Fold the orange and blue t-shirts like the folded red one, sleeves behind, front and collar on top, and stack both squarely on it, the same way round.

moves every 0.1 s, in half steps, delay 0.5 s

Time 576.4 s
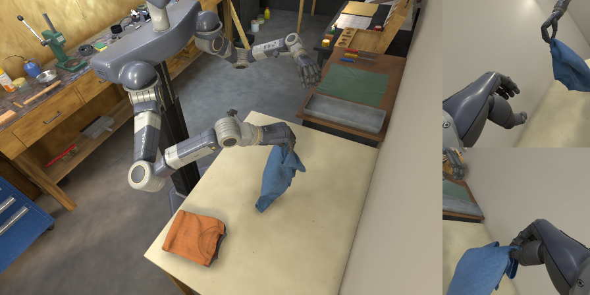C549 R539671399543590511587456521000t515540625i522554626m503552627r488547621l472549609e425669373 L578682492512577437486564576042t515482624i521425625m504424625r487424622l473422609e509692575

R514538526499500504500 L505502503506494501500
R512538528499500504500e520506506 L505502503506494501500
R515538530499500504500 L505502505507494503500
R515540530499500504500 L505502505507494503500e508484510
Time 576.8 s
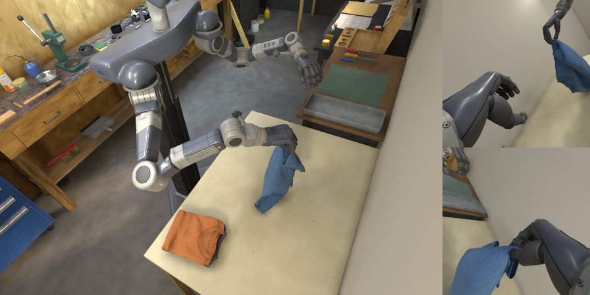C549 R542678404541591510588458521000t515540625i522554626m503552627r488547621l472549609e427671374 L579683492513580441483560578042t515482624i521425625m504424625r487424622l473422609e509691576

R515540530499500504500 L505504505509494502500
R517540531499500504500 L507504505509492502500
R517540533499500504500 L509504504509492502500
R517542533499500504500 L509504504509492502500
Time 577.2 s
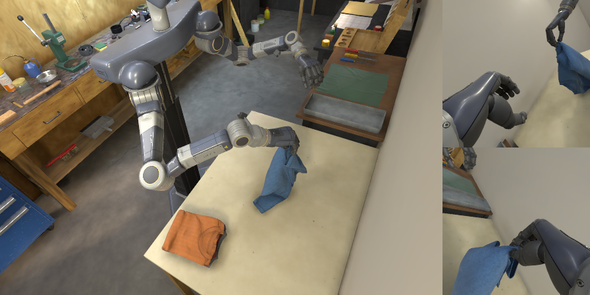C549 R545687410537592509590462522000t515540625i522554626m503552627r488547621l472549609e432673376 L581684493514583445479556580042t515482624i521425625m504424625r487424622l473422609e510689577

R517542533499500504500 L510504506509492502500
R518542535499500504500 L509504504509492504500
R520542535499500504500e532508518 L509506504509492504500
R520542535499500504500e532506518 L509506504509492502500
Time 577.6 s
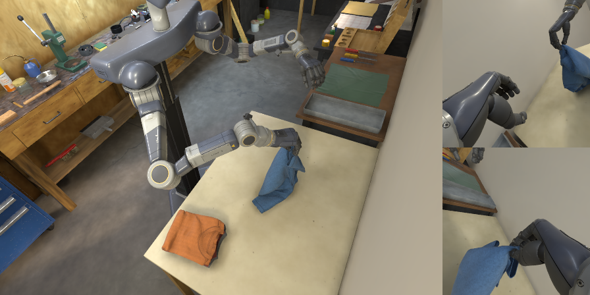C549 R549697416534594509591465522000t515540625i522554626m503551627r488547621l472549609e437676379 L583685495515586451473551582042t515482624i521425625m504424625r487424622l473422609e511686579

R518540535499500504500e531510522 L509504502509492502500
R518540535499500504500e532512524 L509504502509492502500
R520538535498500502500e532508524 L509506504509492502500
R520538535498500502500 L509506502509492504500
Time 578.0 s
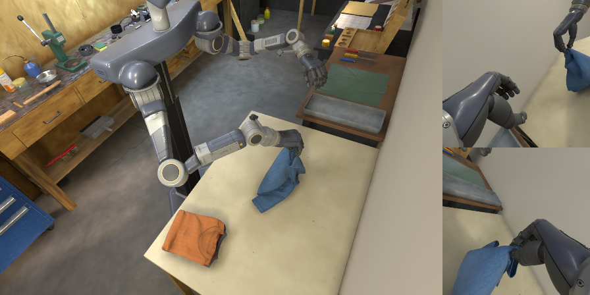C549 R554706424530595508592469523000t515540625i522554626m503552627r488547621l472549609e443679383 L585687496515590458467544583042t515482624i521425625m504424625r487424622l473422609e513683580

R518536535499500504500 L506504501507492505500
R518534535499500504500 L506504501507492505500
R517534533499500504500 L506504501507492505500
R517534533499500504500 L506504501507492503500
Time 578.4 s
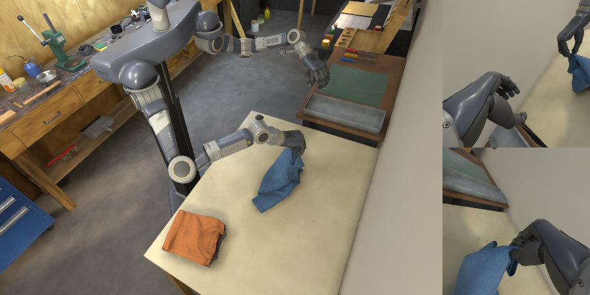C549 R558716432526596507593473523000t515540625i522554626m503552627r488547621l472549609e450681387 L588688497516593465461538584042t515482624i521425625m504424625r487424622l473422609e515680581

R517532533499500504500 L507504503507492503500
R517530531498500502500 L506504501507492505500
R517528531498500502500 L506504499507494505500
R517528529499500504500 L506504499507494503500
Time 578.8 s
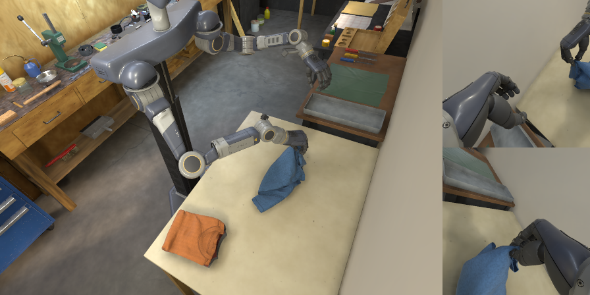C549 R563725440523597506594476523000t515540625i522554626m503552627r488547621l472549609e457683393 L591690498514595472455531583042t515482624i521425625m504424625r487424622l473422609e518677581

R514526528 L504504501505492503500
R514524528498502502500 L504502501505494503500
R514522528e529490529 L502502500507494503500e514482499
R514518526498500502500e528488527 L502502500507494503500
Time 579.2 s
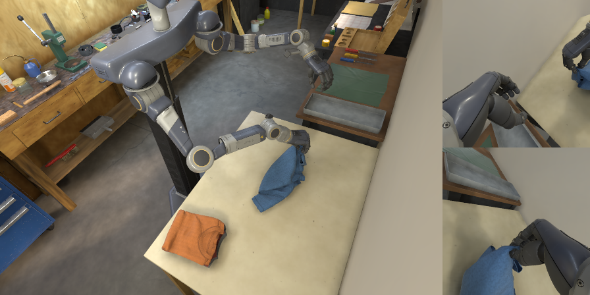C549 R568732447520598505595480524000t515540625i522554626m503552627r488547621l472549609e464684400 L593692499513597478448525582042t515482624i521425625m504424625r487424622l473422609e520675581

R511518524 L504502499505494503500
R511518522500500502500 L504502499503496503500
R508516519500500502500 L502502500504496501500
R508512517500500502500 L500502498504496501500
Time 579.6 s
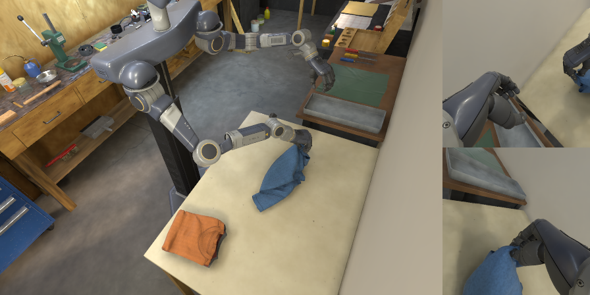C549 R572739454517599504596483523000t515540625i522554626m503551627r488547621l472549609e470684407 L595693499511598483444520580042t515482624i521425625m504424625r487424622l473422609e522673580

R502506510 L498500498
R498500502
hold
hold
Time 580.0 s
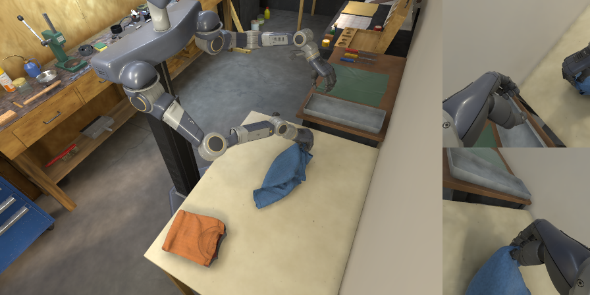C549 R575744459515599504596485523000t515540625i522554626m503551627r488547621l472549609e475682413 L596694499509599487440516578042t515482624i521425625m504424625r487424622l473422609e525670580

hold
hold
hold
hold
hold
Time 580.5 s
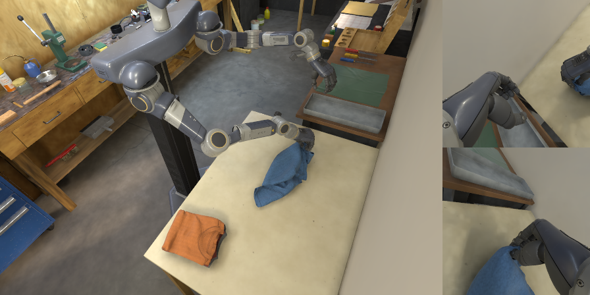C549 R576745461514599504596486523000t515540625i522554626m503551627r488547621l472549609e477682416 L596694499508599489439514578042t515482624i521425625m504424625r487424622l473422609e525669580

hold
R498498502498500500500t506538479i497477489m502487493r499502501l500502500
R499500504498500502500t503519491i499492496m501501497r499512502l498509501
R499502504t501488500i499514500m501517499r499523502l498525501
R499502504500500502500t500473501i499525499m501522500r500529500l500527500
R499502504498500502500t501469501i499526499m501525499r501522499
R499502504498500502500t500479499i499516498m501515499r501511498l501510499
R499502506498500502500t500494499i500504499m500506499r501504499l501506499
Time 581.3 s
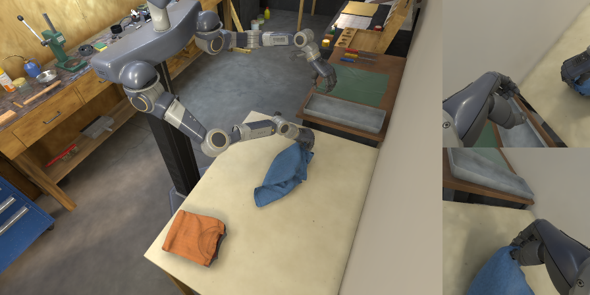C549 R577746462513599503596486523000t515540625i522554626m503551627r488547622l472549609e477682416 L596694499508599489439514578042t515482624i521425625m504424625r487424622l473422609e525669580

R499502506499500504500i500499500
R498500509r500501500
R499502506500500502500t500501500
R499502506498500502500
